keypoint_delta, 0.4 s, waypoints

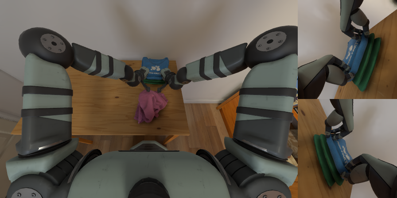R 97 503 450, 6 93 38, -32 -34 88, 2, tips 13 33 103, 16 49 106, 3 48 105, -11 42 102. L -24 503 461, -2 92 38, -46 33 -82, 1, tips 15 -33 103, 16 -48 106, 3 -45 105, -10 -40 102. Base. Head 0 60. Camera 564, 0 87 50, 100 0 0

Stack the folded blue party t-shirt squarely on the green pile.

R500500498499500503502503495t502517493i500485494m501494497r500500500 L500501498501500502497503494t500485494i500513495m501505498r500499500 B500500500
